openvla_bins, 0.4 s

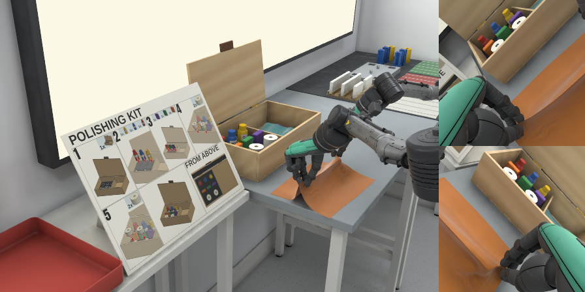R 321 14 1351, -3 90 43, -92 -19 33, 0, tips 15 38 125, 23 52 126, 8 52 127, -10 43 56, -22 42 51. L 206 82 1206, -3 90 44, 66 35 -66, 0, tips 15 -35 125, 23 -49 125, 7 -49 126, -10 -43 56, -22 -42 51. Base. Camera 1439, 0 -91 -42

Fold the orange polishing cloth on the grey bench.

120 105 129 131 126 132 1 128 128 128 128 128 128 128 128 128 128 128 128 128 128 128 119 105 128 132 127 130 0 128 128 128 128 128 128 128 128 128 128 128 128 128 128 128 128 128 128
